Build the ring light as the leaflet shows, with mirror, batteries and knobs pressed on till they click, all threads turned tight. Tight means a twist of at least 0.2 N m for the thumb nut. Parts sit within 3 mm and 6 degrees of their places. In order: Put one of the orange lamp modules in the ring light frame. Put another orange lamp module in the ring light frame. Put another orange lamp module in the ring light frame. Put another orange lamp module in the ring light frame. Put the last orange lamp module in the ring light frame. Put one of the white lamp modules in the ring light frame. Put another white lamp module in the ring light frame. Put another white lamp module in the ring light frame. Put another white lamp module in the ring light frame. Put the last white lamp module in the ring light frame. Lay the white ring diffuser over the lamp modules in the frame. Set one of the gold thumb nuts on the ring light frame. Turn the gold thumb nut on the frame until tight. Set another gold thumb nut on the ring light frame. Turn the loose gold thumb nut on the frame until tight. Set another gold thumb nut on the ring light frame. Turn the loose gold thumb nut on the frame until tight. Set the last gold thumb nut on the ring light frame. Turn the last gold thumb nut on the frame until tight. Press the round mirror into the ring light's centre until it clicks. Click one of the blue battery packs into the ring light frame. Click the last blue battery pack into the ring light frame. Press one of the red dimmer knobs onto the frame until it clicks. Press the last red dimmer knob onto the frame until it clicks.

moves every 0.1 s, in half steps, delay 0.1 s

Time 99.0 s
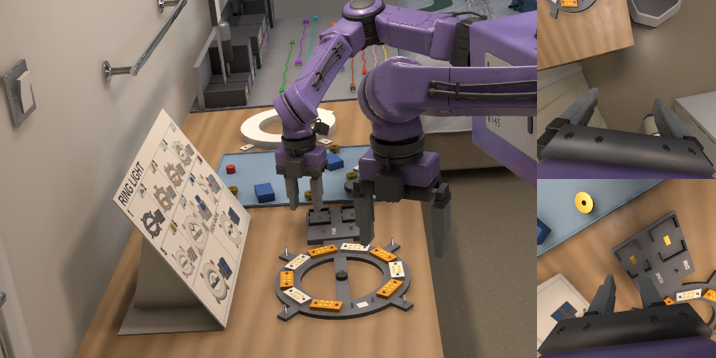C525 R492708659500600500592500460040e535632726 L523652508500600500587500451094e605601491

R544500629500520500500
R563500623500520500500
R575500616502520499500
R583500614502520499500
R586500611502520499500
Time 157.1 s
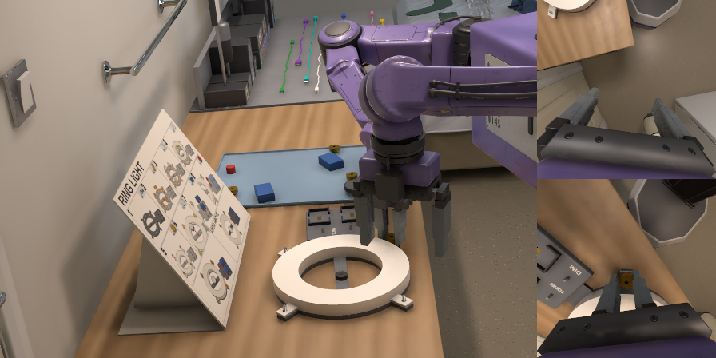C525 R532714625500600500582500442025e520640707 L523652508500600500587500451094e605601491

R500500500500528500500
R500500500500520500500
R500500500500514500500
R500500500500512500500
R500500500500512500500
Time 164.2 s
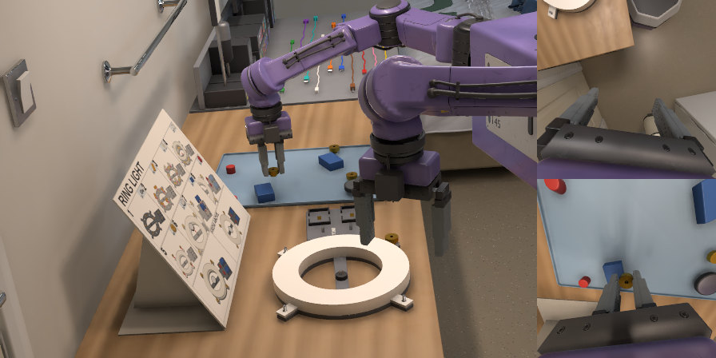C525 R478705698499600500598501521025e551638737 L523652508500600500587500451094e605602491

R538500376499454498500
R518500368499456498500e438504465 Le499500498
R503500367499456498500
R496502365499456498500
R494500365500456500500
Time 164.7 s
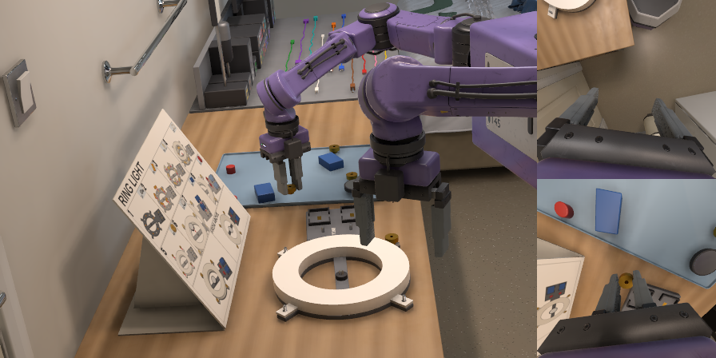C525 R485705672500600500586500551025e544638733 L523652508500600500587500451094e605602490

R492500366498456501500
R492498366498456501500e424502420
R493500368498456501500e428506412
R494500370498456501500e436512411
R494502378498460501500
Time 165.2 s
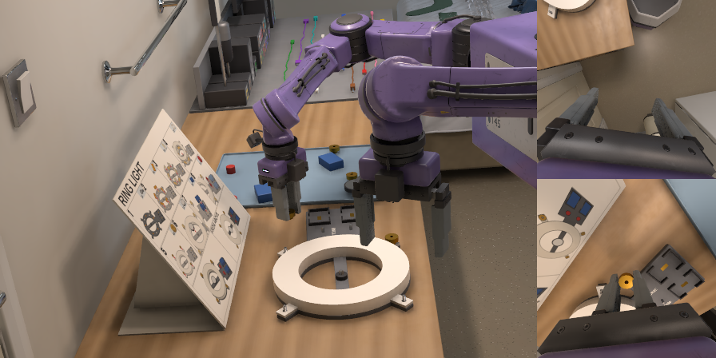C525 R483705643501600500565499576025e527638717 L523652508500600500587500451094e605602490

R495506399498466501500
R496510423499474503500
R499512456
R498514482
R499512496500498500500
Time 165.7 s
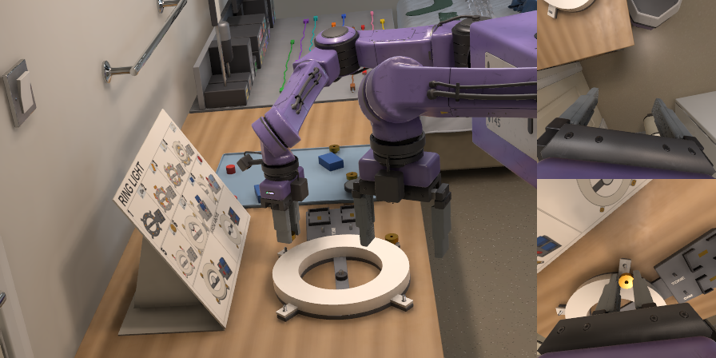C525 R482707625500600500547500588025e518640701 L523652508500600500587500451094e605602490

hold
R500504500
hold
hold
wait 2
R497500503
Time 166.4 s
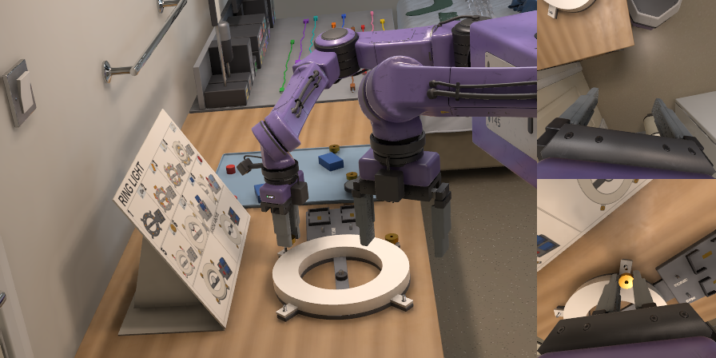C525 R482709625500600500547500588025e518641700 L523652508500600500587500451094e605602490

R494500506
R490500509500498500500
R489502510
R490504507
R493508504
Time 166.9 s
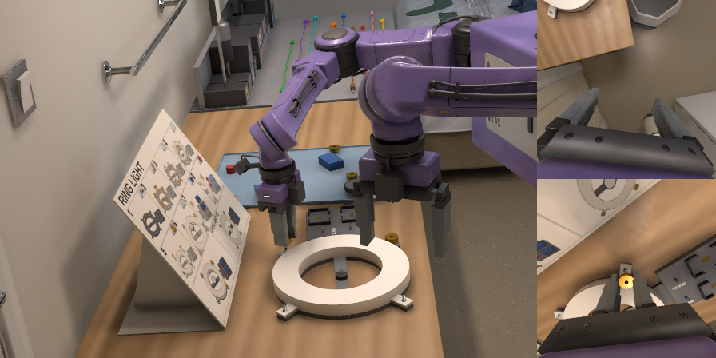C525 R481709627500600500546500589025e518641701 L523652508500600500587500451094e605602490

R497510503
R498512501
R500512500
R500512500e499512498
R500514500e501514502 Le501496504
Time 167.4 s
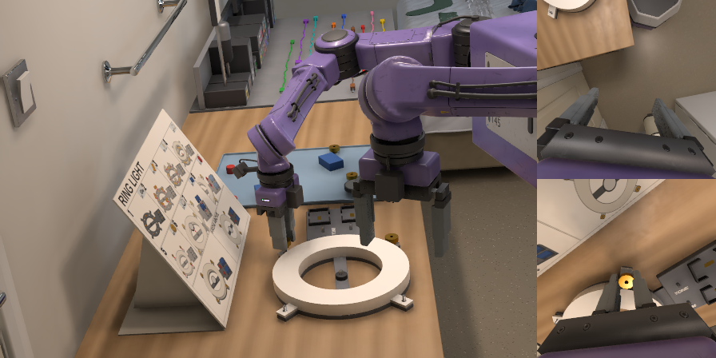C525 R480711627500600500546500589025e518642701 L523652508500600500587500451094e605602490

R500514500
R500512500
hold
hold
hold
R500504500500506500500
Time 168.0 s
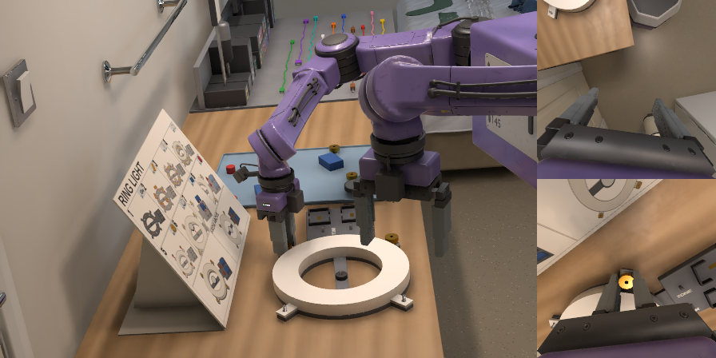C525 R480713627500600500546500589024e518644700 L523652508500600500587500451094e605601491

R500504500500540500500
R500504500500578500500e501492502
R500504500500608500500
R500504500500612500510
R500504500500582500507
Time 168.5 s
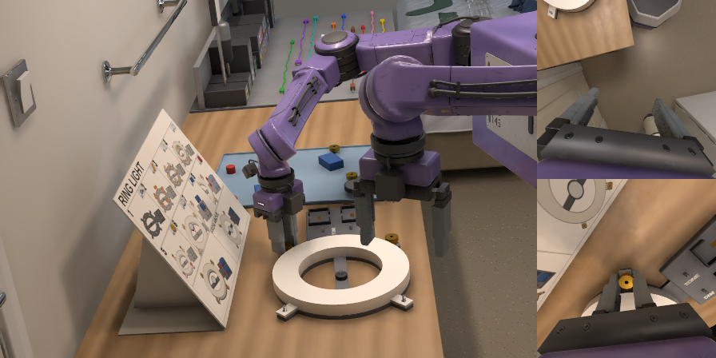C525 R480713627500600500574500568024e518642700 L523652508500600500587500451094e605601491

R500500500
R502486499500504500500e501498502
R502476499500476500500e501498504
R502476499500436500500e501504504
R500486500500398500478e504514507
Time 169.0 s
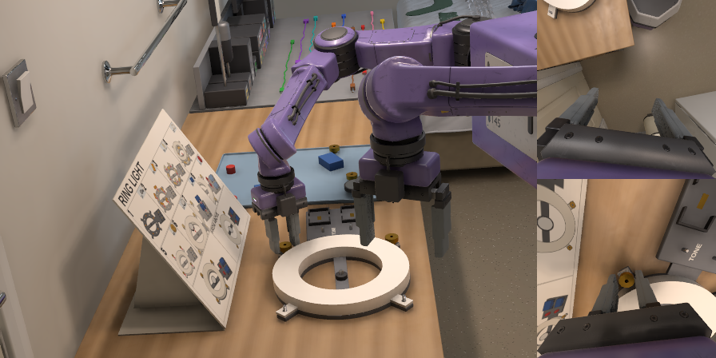C525 R480712627500600500591500542031e517640700 L523652508500600500587500451094e605601491

R500496500500372500500e504520505
R501500502500362500500
R501502502500360500500e503520503
R500500500500368500500
R500508500500406500500
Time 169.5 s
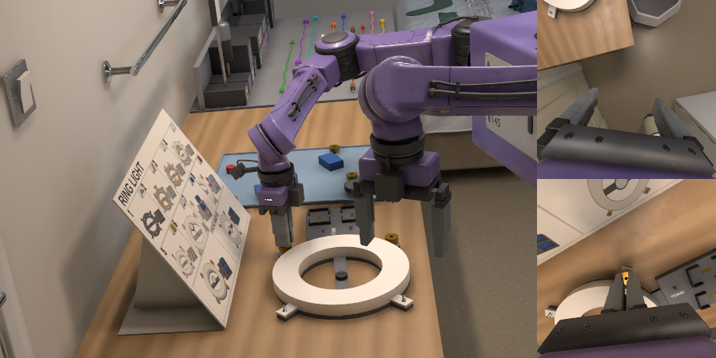C525 R480711627500600500527500596009e518643701 L523652508500600500587500451094e605601491

R500514500500458500500
R500514500500528500500e499504498
R500510500500586500500e500498500
R500512500500622500500e500494500
R500512500500636500500e497484497
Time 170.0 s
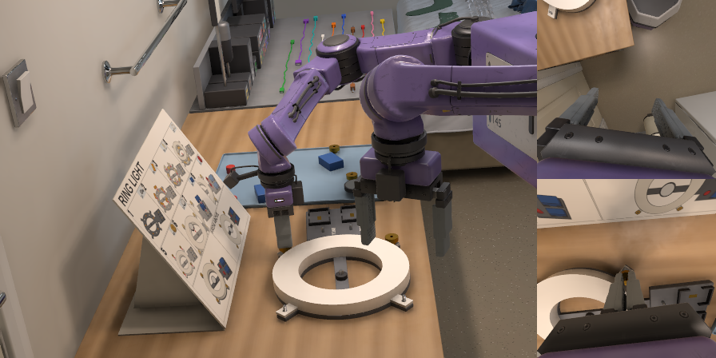C525 R480711627500600500506500600009e518645701 L524651508500600500587500451094e605601491

R500512500500640500500e497484497
R500512500499640498500e497482497
R500512500499640498500e496482495
R500512500500640500500e496480495
R500512500500640500500e499482498
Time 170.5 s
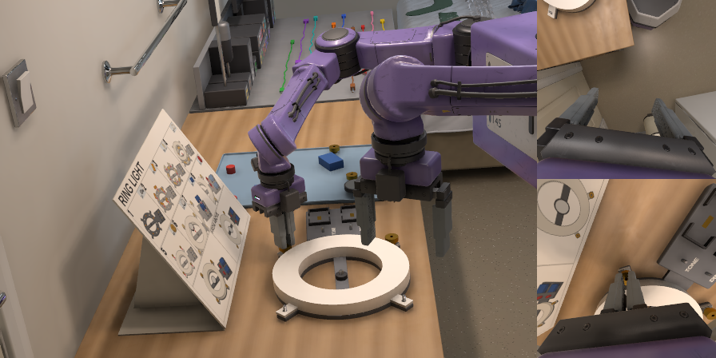C525 R480711627500600500587500549009e518641700 L524652508500600500587500451094e605601491

R500512500500640500500e497482497
R500512500499638498500e499484496
R500512500499640498500e498484494
R501512502499640498500e498482494
R501510502500640500500e498480492
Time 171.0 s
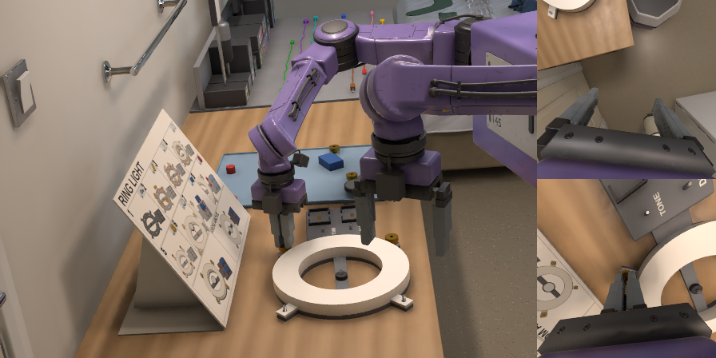C525 R480711627500600500588500453009e517636699 L524651508500600500587500451094e605601491

R501510502500640500500e497480490
R500510500500640500500e499476492
R500510500499640498500e499476492
R500510500499640498500e499476492
R500510500499640498500e499476492
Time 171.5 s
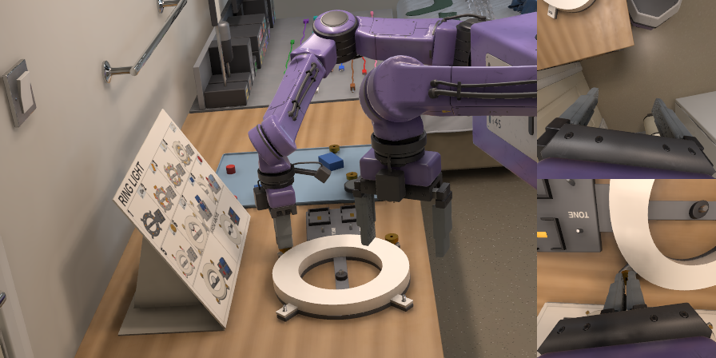C525 R480711627500600500506500400009e517631698 L524652508500600500587500451094e605602491

R502510499500632500500e499478490
R502510499500594500500
hold
R502510499499518498500
hold
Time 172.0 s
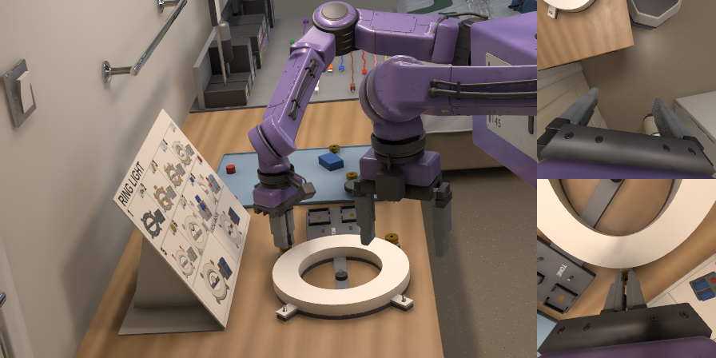C525 R480711627500600500433500426009e517626696 L523652508500600500587500451094e605601491

hold
R502504499
R502498499500494500500
R502496499500458500500
R502496499500418500500e501516510
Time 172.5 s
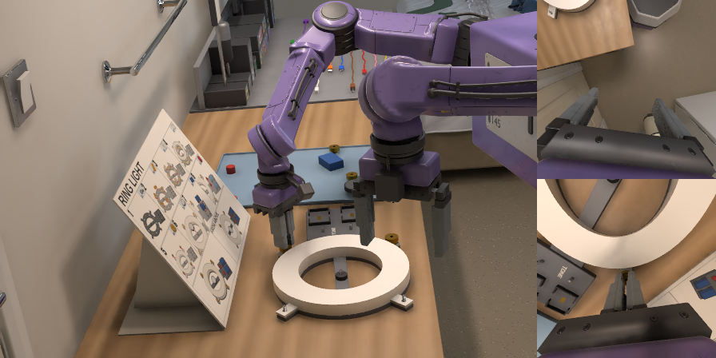C525 R480711627500600500433500425009e517626696 L523652508500600500587500451094e605601491

R501496502500386500500
R501500502500374500500e499532511
R499502503500370500500
R500502500500370500500
R498500501500370500500e503522510
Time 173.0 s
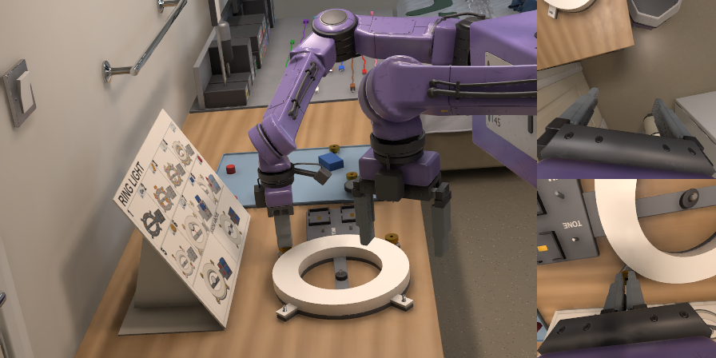C525 R480711627500600500511500401009e517630698 L523652508500600500587500451094e605601491

R500498500500368500500
R500500500500368500500e501532508
R500500500500368500500
R500500500500370500500
R501502502500370500500e501520504
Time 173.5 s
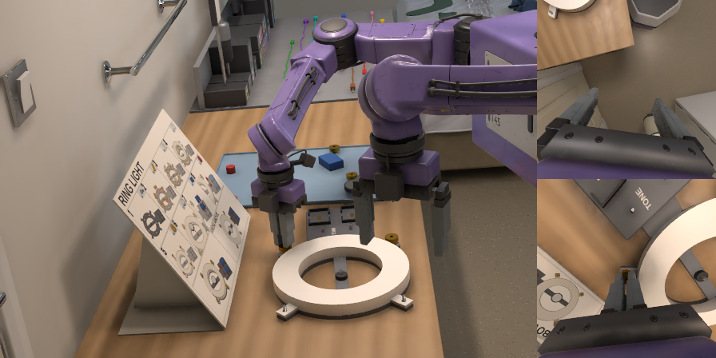C525 R480711627500600500588500453009e517636700 L523651508500600500587500451094e605601491

R500500500500370500500
R500500500500368500500e504528507
R500500500500368500500
R500500500500370500500
R500502500500370500500e504522505
